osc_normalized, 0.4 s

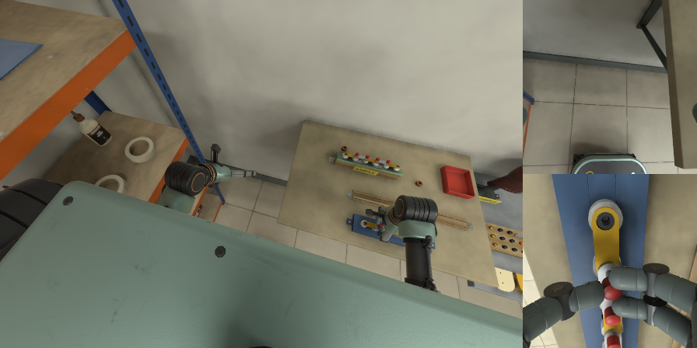R 388 -351 913, 9 -15 -99, 100 1 9, 3, tips 0 -12 129, 12 8 130, -12 9 131. L 393 205 1041, 60 -17 -78, -2 -98 20, 126, tips 0 75 145, 12 -74 147, -12 -74 147. Base. Camera 112 19 1633, 44 13 -89, 29 -96 0

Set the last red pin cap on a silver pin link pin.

[0.001, -0.001, -0.047, 0.000, 0.000, 0.000, 1.00, 0.000, 0.000, 0.000, 0.000, 0.000, 0.000, 0.000, 0.000, 0.000, 0.000, 0.000, 0.000, 0.000, 0.000, 0.000, -1.00, 0.000, 0.000, 0.000, 0.000, 0.000, 0.000, 0.000, 0.000, 0.000, 0.000, 0.000, 0.000]
